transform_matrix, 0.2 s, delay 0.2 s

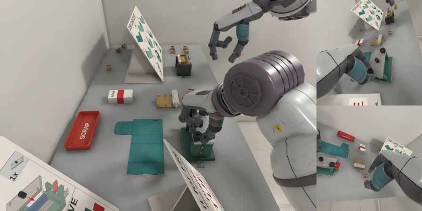R 660 -55 217, 0 0 -100, 100 0 0, 18, tips 22 31 153, 23 85 155, 8 55 93. L 677 223 113, -1 0 -100, -83 56 0, 11, tips 21 -35 154, 23 -78 156, 9 -55 93. Camera 652 580 482, 28 -73 -63, -93 -36 -1
right matrix: 0.000 1.000 -0.001 0.660 1.000 0.000 0.000 -0.055 0.000 -0.001 -1.000 0.217; gripper: 0.018; thumb: 0.022 0.031 0.153; index: 0.023 0.085 0.155; middle: 0.008 0.055 0.093
left matrix: -0.557 -0.830 -0.006 0.677 -0.830 0.557 -0.004 0.223 0.006 0.003 -1.000 0.113; gripper: 0.011; thumb: 0.021 -0.035 0.154; index: 0.023 -0.078 0.156; middle: 0.009 -0.055 0.093

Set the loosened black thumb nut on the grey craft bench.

right gripper: 0.019; thumb: 0.021 0.031 0.153
left matrix: -0.557 -0.830 -0.006 0.677 -0.830 0.557 -0.003 0.223 0.006 0.003 -1.000 0.113; gripper: 0.000; thumb: 0.023 -0.055 0.148; index: 0.026 -0.062 0.150; middle: 0.009 -0.054 0.089
